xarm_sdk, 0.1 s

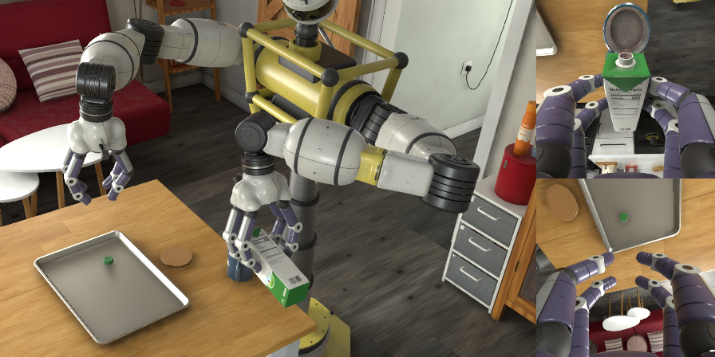R 823 55 1093, 1 -6 -100, 97 -22 3, 44, tips 30 -35 235, 29 35 234, -29 34 235, -29 -34 234. L 556 482 1043, 1 24 -97, -100 4 0, 61, tips 30 42 234, 29 -44 234, -29 -44 234, -29 43 234. Camera 1496 1603 2185, -54 -66 -53, -80 60 8
right.set_servo_cartesian([822.7, 55.2, 1092.6, 178.5, 3.5, 77.1])
right.set_gripper_position(186)
right.move_thumb(29.6, -34.9, 234.7)
right.move_index(29.5, 34.7, 234.3)
right.move_middle(-29.5, 34.4, 234.7)
right.move_ring(-29.5, -34.0, 234.1)
left.set_servo_cartesian([556.5, 482.0, 1042.9, 179.9, 13.7, -92.1])
left.set_gripper_position(258)
left.move_thumb(29.5, 42.5, 234.0)
left.move_index(29.5, -44.3, 234.0)
left.move_middle(-29.5, -44.1, 234.2)
left.move_ring(-29.5, 43.4, 234.2)

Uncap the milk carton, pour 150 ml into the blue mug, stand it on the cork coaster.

right.set_servo_cartesian([822.3, 55.2, 1093.0, 178.6, 3.6, 77.1])
right.set_gripper_position(185)
right.move_thumb(29.6, -35.6, 234.6)
right.move_index(29.5, 34.5, 235.1)
right.move_middle(-29.5, 34.6, 234.7)
right.move_ring(-29.5, -33.5, 234.0)
left.set_servo_cartesian([556.0, 483.4, 1040.6, 180.2, 9.2, -92.0])
left.set_gripper_position(196)
left.move_thumb(29.4, 21.0, 228.1)
left.move_index(29.5, -13.9, 225.7)
left.move_middle(-29.5, -14.9, 226.0)
left.move_ring(-29.5, 12.6, 225.3)
